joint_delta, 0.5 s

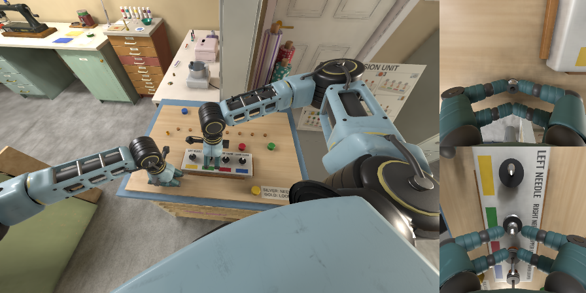R joints 90 47 -106 121 81 -76 108, 381 -139 58, 0 0 -100, 85 -53 0, 21, tips 19 -18 109, 19 19 109, -19 13 107, -19 -13 106. L joints 77 28 -101 107 -106 77 -40, 391 53 8, 0 0 -100, -53 -85 0, 9, tips 19 12 108, 19 -13 108, -19 -6 105, -19 6 105. Torso joints 727. Base. Head -27 56. Camera 118 -32 565, 50 -25 -83, -45 -89 0

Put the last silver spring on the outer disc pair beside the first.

R567494536397607449384504t500498500i500502500m500507502r500494502 L553470540502563555421491t500496498i500506497m500499501r500501501 T497 B500500500
